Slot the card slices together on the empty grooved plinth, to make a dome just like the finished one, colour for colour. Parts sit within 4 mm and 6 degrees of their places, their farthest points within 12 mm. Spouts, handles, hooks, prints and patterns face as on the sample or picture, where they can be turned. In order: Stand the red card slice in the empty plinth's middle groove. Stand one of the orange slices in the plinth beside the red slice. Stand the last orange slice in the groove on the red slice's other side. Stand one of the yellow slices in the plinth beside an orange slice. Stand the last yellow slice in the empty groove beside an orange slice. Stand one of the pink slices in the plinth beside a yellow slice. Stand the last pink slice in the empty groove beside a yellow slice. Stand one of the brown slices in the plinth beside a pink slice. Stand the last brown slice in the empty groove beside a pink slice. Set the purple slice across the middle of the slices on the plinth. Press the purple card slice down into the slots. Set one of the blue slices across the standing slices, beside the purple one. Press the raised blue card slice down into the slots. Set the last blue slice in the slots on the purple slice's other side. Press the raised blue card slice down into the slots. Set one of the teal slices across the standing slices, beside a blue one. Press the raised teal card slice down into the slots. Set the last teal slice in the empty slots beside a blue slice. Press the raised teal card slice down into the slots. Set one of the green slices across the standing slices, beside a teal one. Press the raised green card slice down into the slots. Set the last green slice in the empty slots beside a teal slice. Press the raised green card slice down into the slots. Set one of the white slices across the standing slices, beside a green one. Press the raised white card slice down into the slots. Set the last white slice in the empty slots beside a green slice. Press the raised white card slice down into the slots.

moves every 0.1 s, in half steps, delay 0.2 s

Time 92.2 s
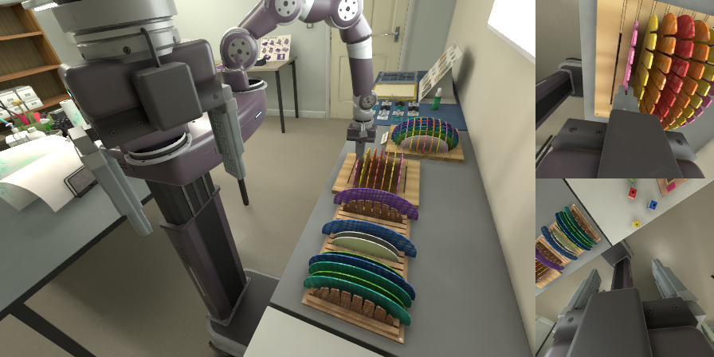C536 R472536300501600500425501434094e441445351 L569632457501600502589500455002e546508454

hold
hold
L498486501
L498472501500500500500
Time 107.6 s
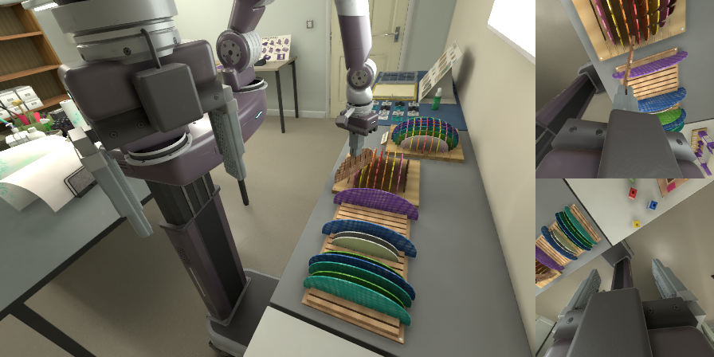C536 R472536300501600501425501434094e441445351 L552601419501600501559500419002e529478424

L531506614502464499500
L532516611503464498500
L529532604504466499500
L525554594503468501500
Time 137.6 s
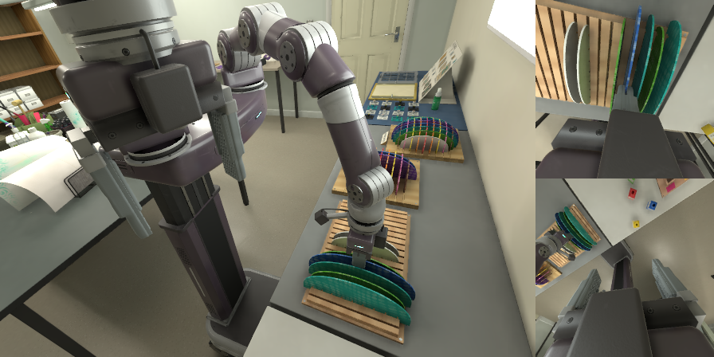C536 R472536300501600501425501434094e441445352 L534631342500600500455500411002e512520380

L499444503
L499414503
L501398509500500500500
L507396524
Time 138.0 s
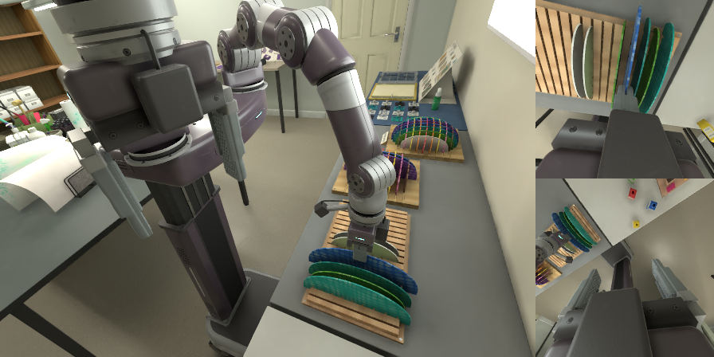C536 R472536300501600501425501434094e441445352 L534624342500600500455500411002e511514380

Re502502499 L520412547e511414531
L533438574
L542468595
L548486603
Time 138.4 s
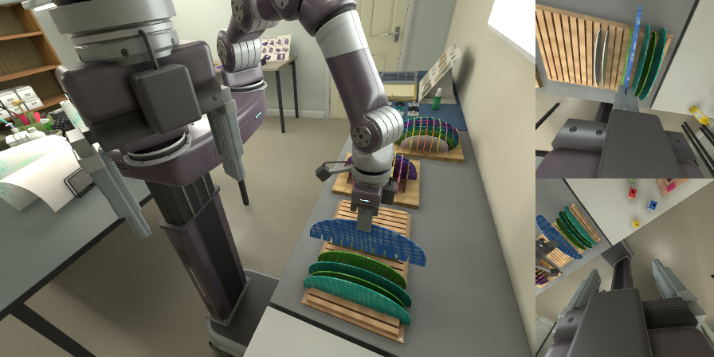C536 R472536300501600501425501434094e441445352 L536604349501600499455500411002e511495385

L549494605
L547498606
L547498606
L546498604
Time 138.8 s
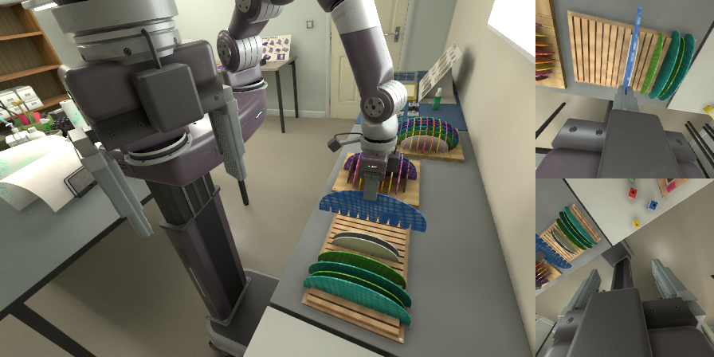C536 R472536300501600501425501434094e441445352 L547602369500600499455500411002e519487396

L547498606
L547500606
L549500605
L548498603
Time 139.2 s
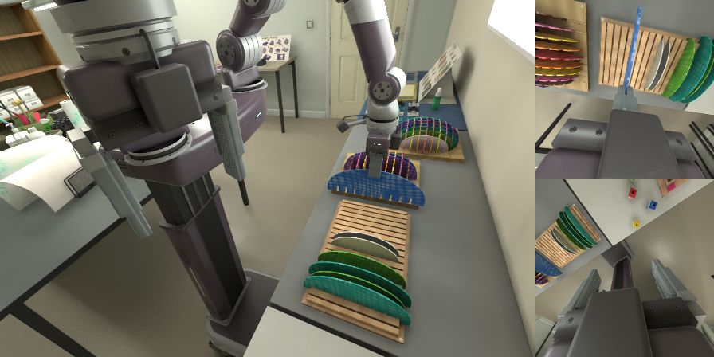C536 R472536300501600501425501434094e441445352 L556602391500600499455500411002e527484408

L546498604
L547498606
L549500605
L549500605
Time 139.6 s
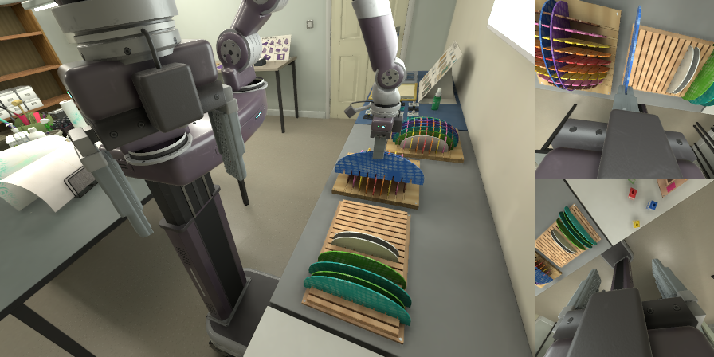C536 R472536300501600501425501434094e441445352 L565602409500600499455499411002e534483422

L548502603
L546506601
L539510587
L525514563
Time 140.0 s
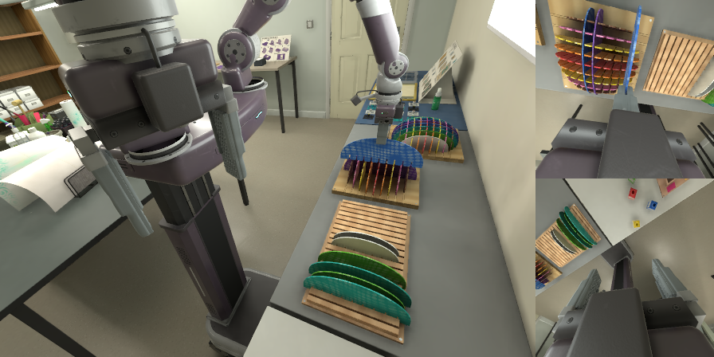C536 R472536300501600501425501434094e441445352 L575602430500600499455499411002e540485436

L515510536
hold
hold
hold
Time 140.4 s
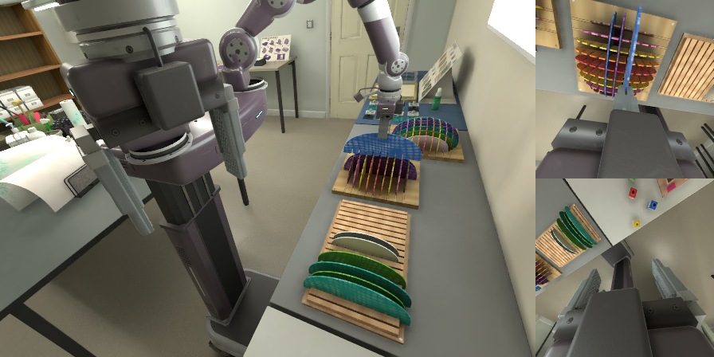C536 R472536300501600500425501434094e441445352 L582605444500600500455500411002e543489445

hold
hold
L497500499
hold
hold
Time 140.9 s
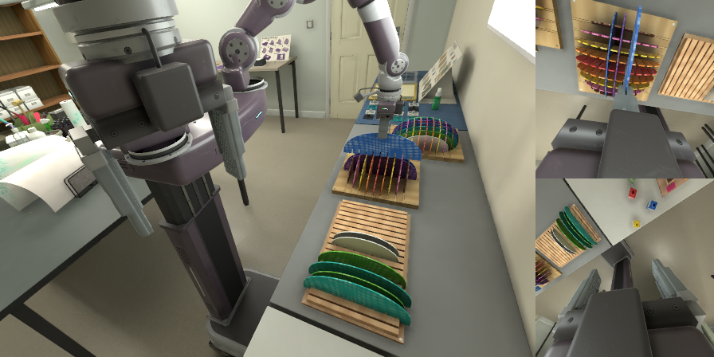C536 R472536300501600500425501434094e441445352 L582605444500600500455500411002e543489445

hold
L499502498
L499508498
L498518501
L498526501
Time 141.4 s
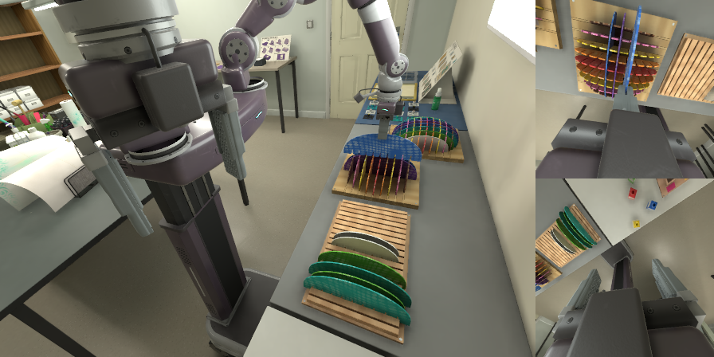C536 R472536300501600500425501434094e441445352 L582605444500600500455500411002e543490445

L498542501
L497556499
L497562499
L497556499
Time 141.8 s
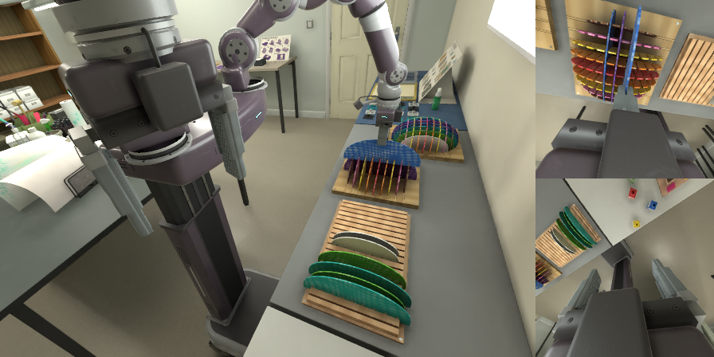C536 R472536300501600500425501434094e441445352 L582613444500600500455500411002e545495445

L496544501
L496528501
L496512501
hold
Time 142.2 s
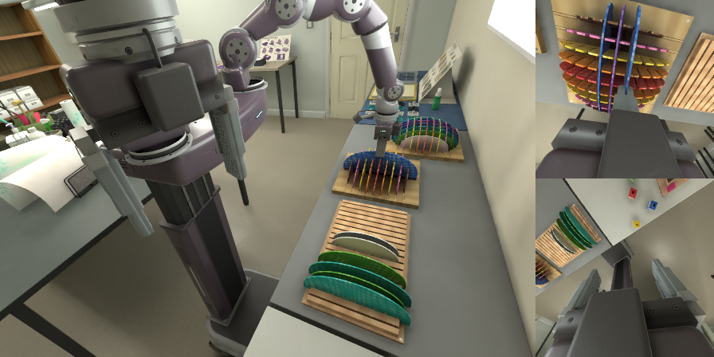C536 R472536300501600500425501434094e441445352 L582623444500600500455500411002e548504444

L498500501
hold
L498500501500500500510
L498498501500500500508
hold
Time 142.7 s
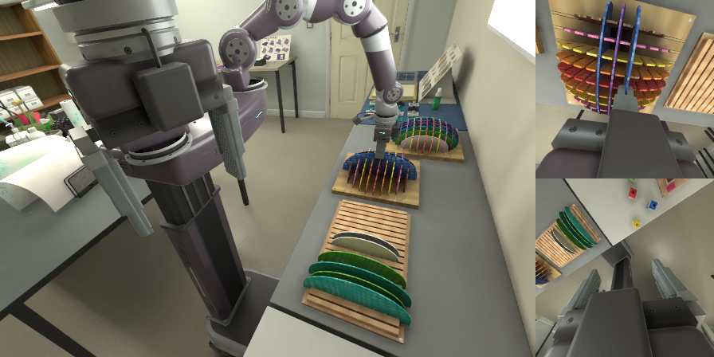C536 R472536300501600500425501434094e441445352 L582624444500600500455500411002e548506444

hold
L497496499
L497478499
L498462497
L495468489
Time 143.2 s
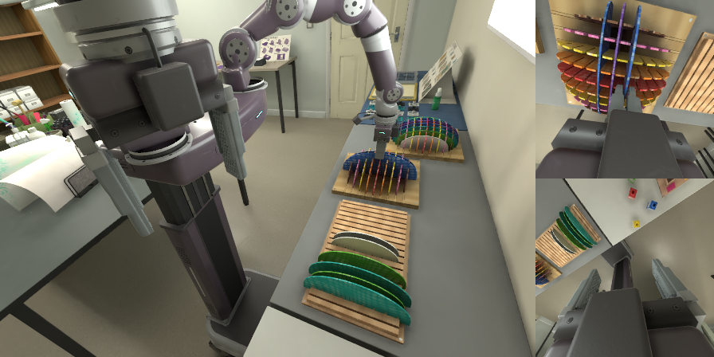C536 R472536300501600500425501434094e441445352 L582624444500600500455500411010e548506444

L492486484
L492504488
L498514494
L499522498
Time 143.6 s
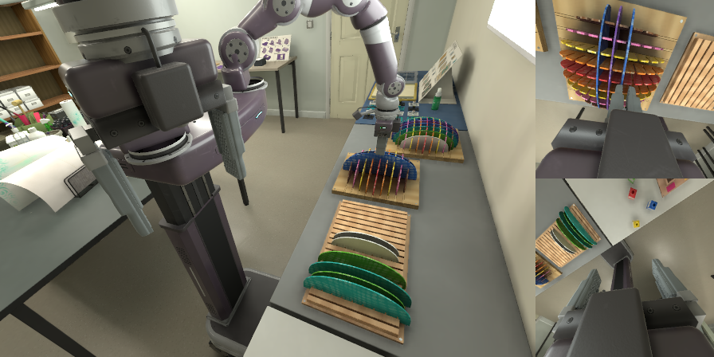C536 R472536300501600500425501434094e441445352 L581619442500600500455500411010e547501443

L498528501
L497526502
L498520501
hold
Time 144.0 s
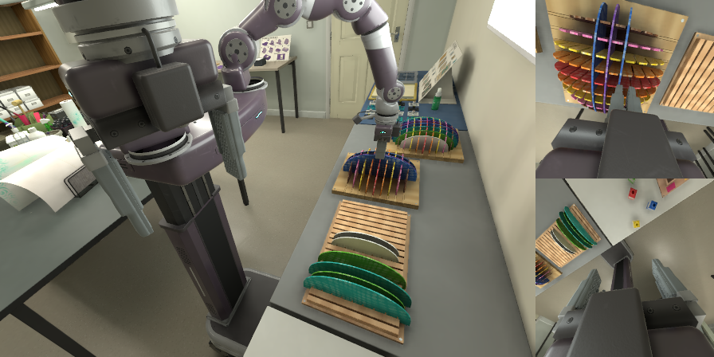C536 R472536300501600500425501434094e441445352 L581622441500600500455500411010e548505442

L497504499
hold
hold
L496486498500500500500
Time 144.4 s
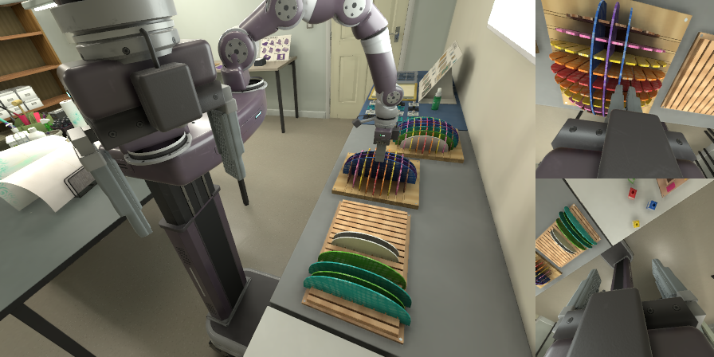C536 R472536300501600501425501434094e441445352 L581625441500600500455500411010e548507442

L492464491
L482442466
L469434439
L456448416
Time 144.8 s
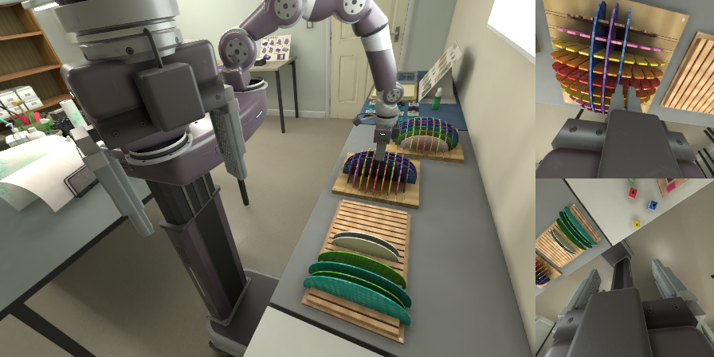C536 R473536300500600500425501434094e441445352 L581622440500600500455500411010e547503442

L450468404
L450484396
L450494394
L449500395
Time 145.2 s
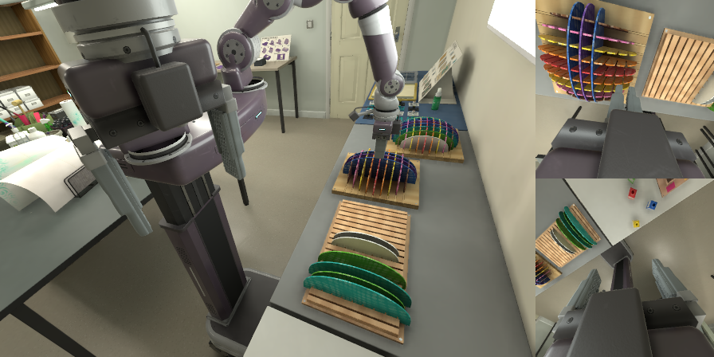C536 R472536300501600500425501434094e441445352 L573612424501600501455501411010e542493431

L446498394
L446498394
L447498396
L447500396
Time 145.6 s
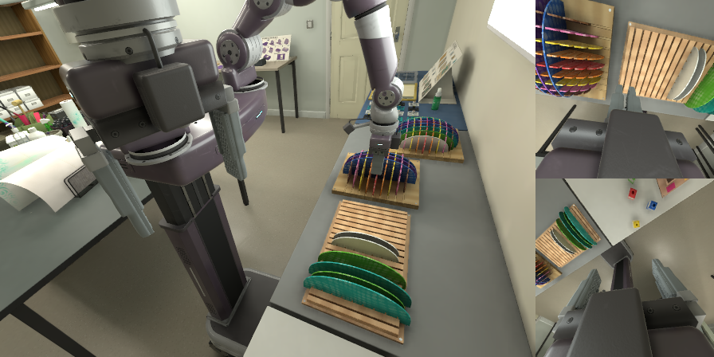C536 R472536300500600500425501434094e441445352 L563611402501600501455501411010e535491415

L449500395
L449500395
L447498396
L449498395
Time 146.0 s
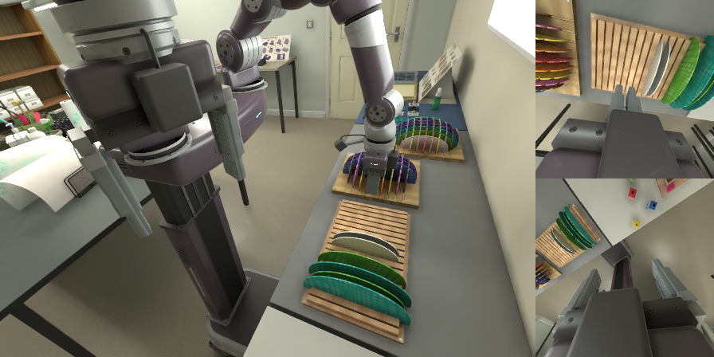C536 R472536300501600500425501434094e441445352 L552611380501600501455501411010e526493401

L447500396
L448500398
L450504401
L457518411
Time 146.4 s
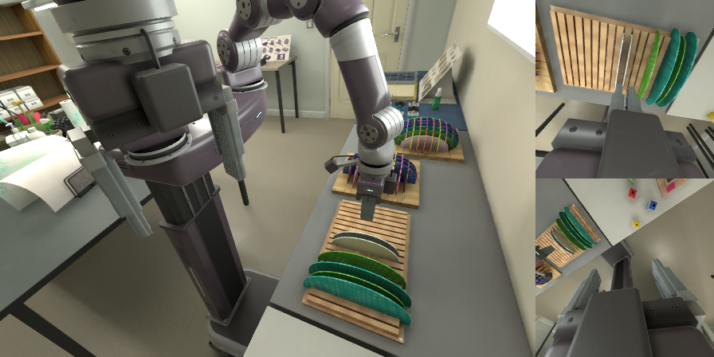C536 R472536300501600500425501434094e441445352 L541611358501600501455501411010e517497389

L465534430
L477546458
L489554481
L498556497
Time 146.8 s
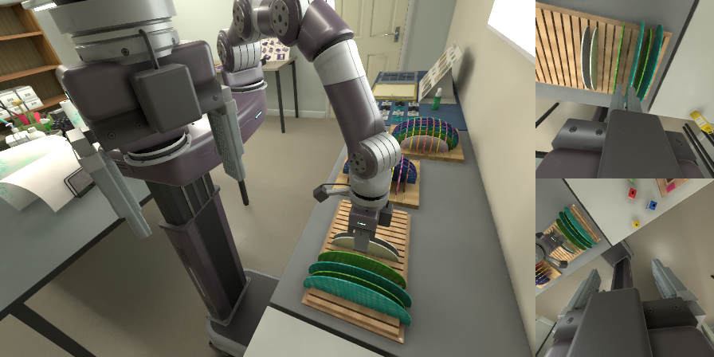C536 R472536300501600501425501434094e441445352 L533614342501600501455501411010e510506380

L498556501
L499548503
L498540501
L498522501
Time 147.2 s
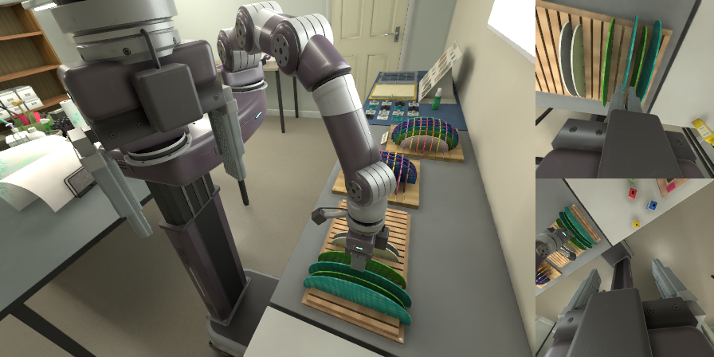C536 R472536300501600501425501434094e441445352 L531627337500600501455501411010e509518378

hold
hold
hold
hold
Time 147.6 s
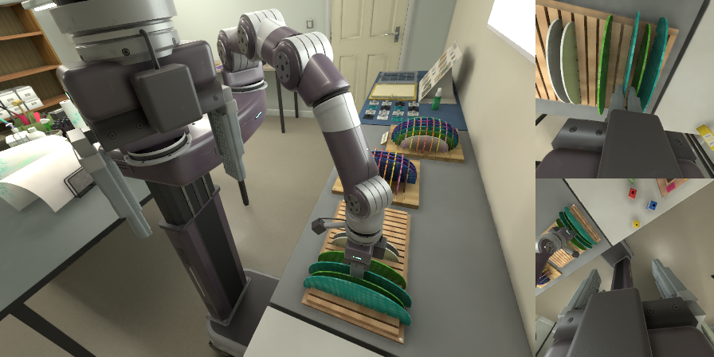C536 R472536300501600501425501434094e441445352 L531633337500600501455501411010e509523378

L501498504
hold
L501498504
hold
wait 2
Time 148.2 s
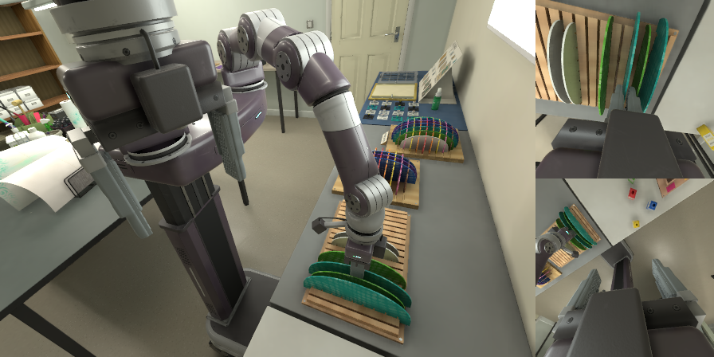C536 R472536300501600501425501434094e441445352 L531633337500600500455501411010e509523378

L499498503500500500490
hold
hold
hold
L499488503
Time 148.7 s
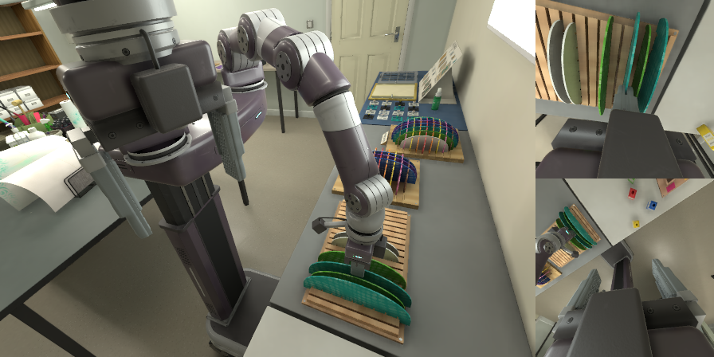C536 R472536300501600501425501434094e441445352 L531633337500600500455500411002e509523378

L499472503
L499448506
L499418506500500500500
L504402517
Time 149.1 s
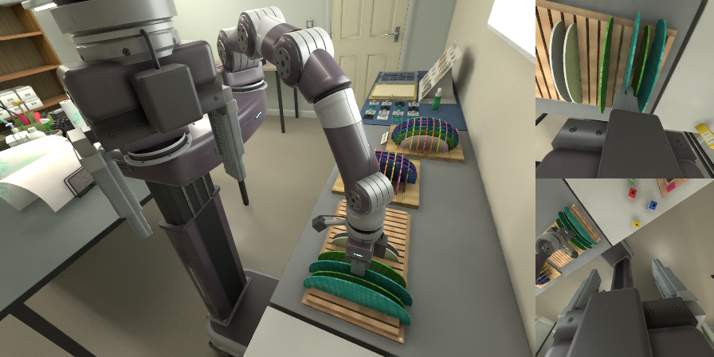C536 R472536300501600501425501434094e441445352 L531630337500600500454500411002e509521378

L515402536
L526418560
L536440579
L544464594
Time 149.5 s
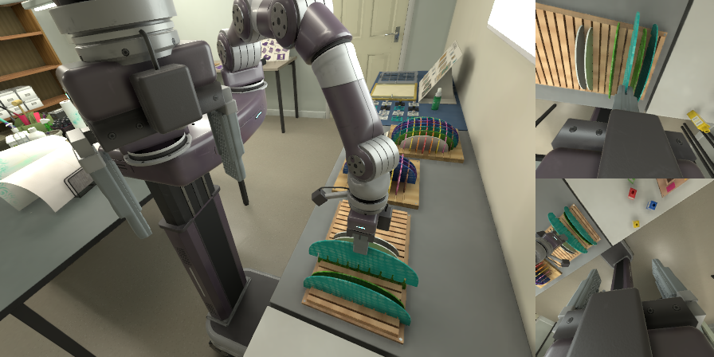C536 R472536300501600501425501434094e441445352 L533612341501600499454500411002e510503381

L545482600
L546492601
Re500502500 L546496604e541474547
L546498601
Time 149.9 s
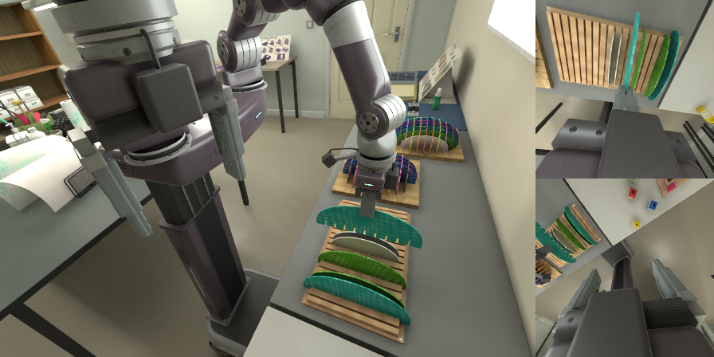C536 R472536300501600501425501434094e441445352 L540604356500600499454499411002e516491391

L546500601
L546500601
L546498604
L546498601
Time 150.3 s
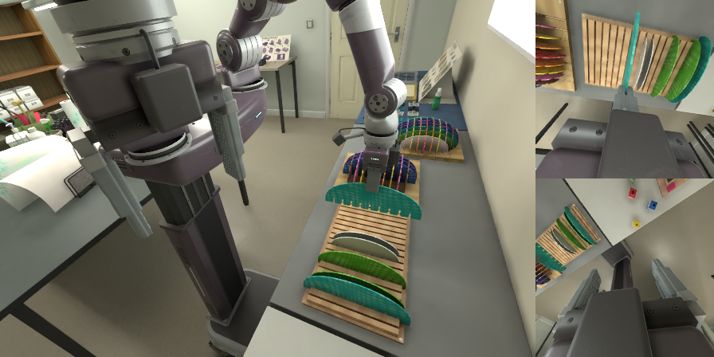C536 R472536300501600501425501434094e441445352 L551604379500600499454499411002e524486402

L546498601
L546500601
L545500602
L545500602
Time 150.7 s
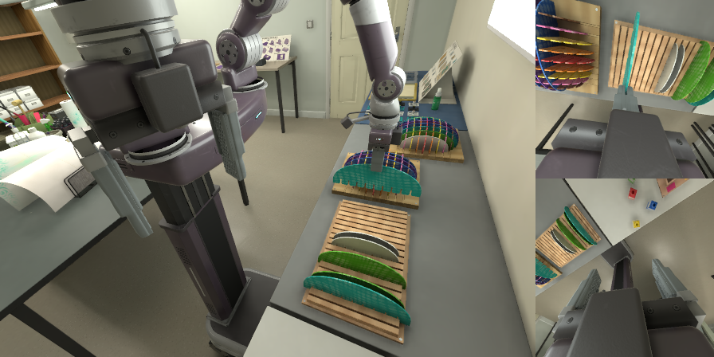C536 R472536300501600501425501434094e441445352 L561604399500600499455499411002e532485415

L546500601
L546502601
L545506600
L538510585
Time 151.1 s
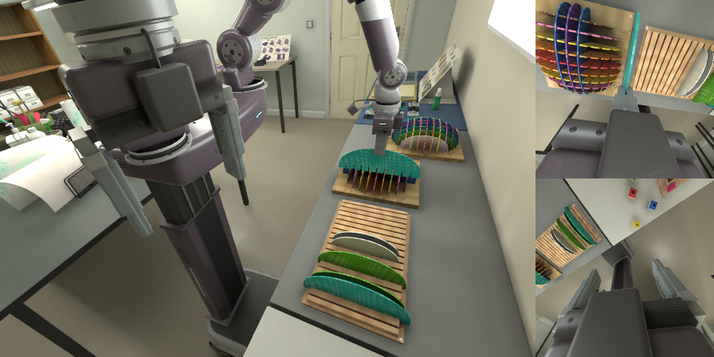C536 R472536300501600501425501434094e441445352 L571604420500600499455499411002e538486429

L526512560
L515510533
L507504514
hold
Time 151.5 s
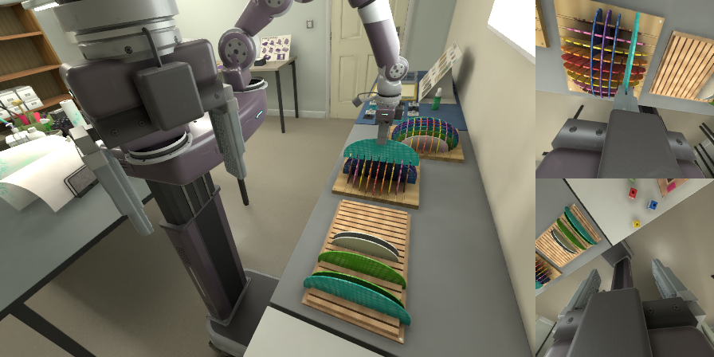C536 R472536300501600500425501434094e441445352 L579606437500600499454499411002e542489440

hold
hold
hold
hold
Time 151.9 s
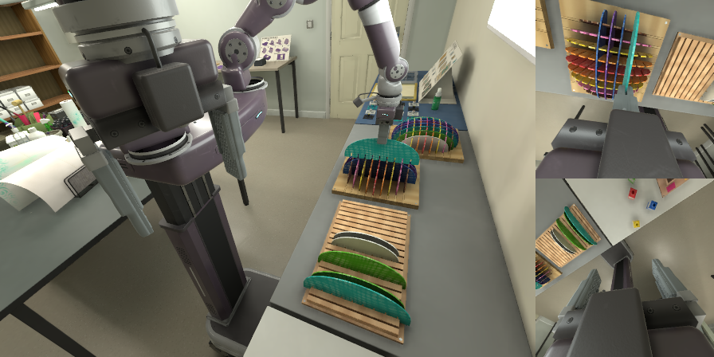C536 R472536300501600501425501434094e441445352 L580607439500600500454500411002e543490441

L497500499
L496500498
hold
hold
hold
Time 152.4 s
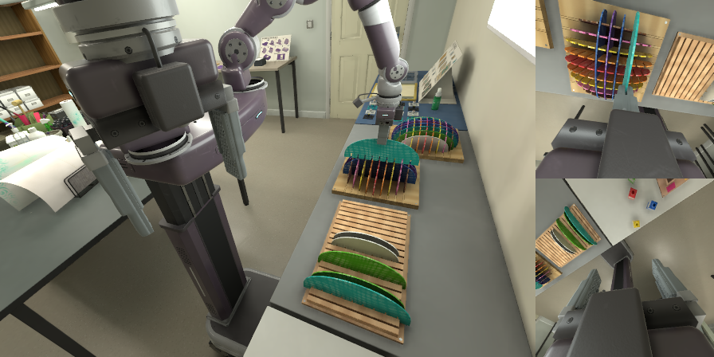C536 R472536300501600500425501434094e441445352 L580607438500600500455500411002e543490441

L497502499
L497508499
L497516499
L498524501
L498540501
